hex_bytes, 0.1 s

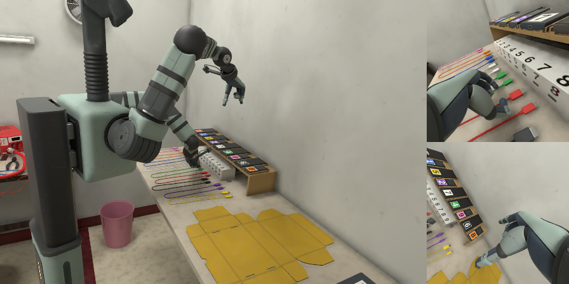R 98 220 1110, 0 100 0, 74 0 67, 61, tips 13 -11 103, 13 89 104, 5 37 62, -9 33 55. L -26 616 1311, 44 87 23, 47 0 -88, 15, tips 14 -20 91, 14 -59 91, 5 -37 62, -8 -34 55. Base. Camera 647, 3 33 94, 100 -8 0

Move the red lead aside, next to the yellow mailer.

8008008008008008003EC80080080080080080080080080080080080080C8018137F97FF80CCC28008008008097EE7FE800800800800800800800800800
